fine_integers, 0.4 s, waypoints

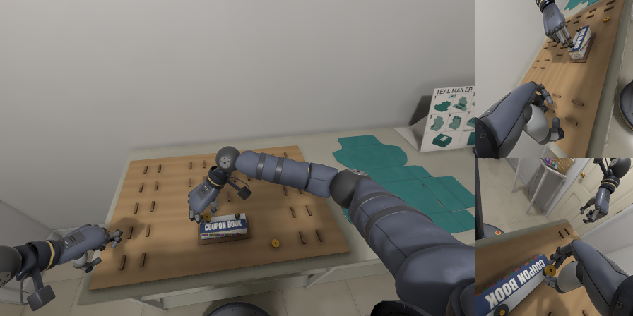R 426 51 962, 0 0 -100, -46 89 0, 19, tips 15 28 125, 24 62 125, 6 61 125, -10 42 58, -22 41 52. L 340 319 986, 0 0 -100, -77 64 0, 18, tips 17 -24 106, 17 -70 108, 6 -44 74, -10 -41 66, -21 -39 60. Base. Camera 129 -10 1551, 67 -9 -73, -13 -99 0
42601,5067,96226,7451,-30475,1,1857,1531,2821,12474,2410,6210,12530,603,6145,12482,-1040,4185,5758,-2168,4104,5207,33960,31928,98575,13271,-28472,8,1791,1706,-2402,10620,1701,-7000,10761,650,-4386,7385,-962,-4051,6557,-2145,-3868,5958,0,0,0

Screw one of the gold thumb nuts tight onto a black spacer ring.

42576,5078,95964,7214,-30533,-5,445,1585,3587,12257,2278,5874,12420,659,5874,12411,-1058,4205,5738,-2132,4103,5198,33969,31858,98610,13272,-28474,9,1814,1655,-2379,10629,1699,-7005,10756,651,-4388,7395,-966,-4045,6561,-2125,-3871,5964,-3,0,3
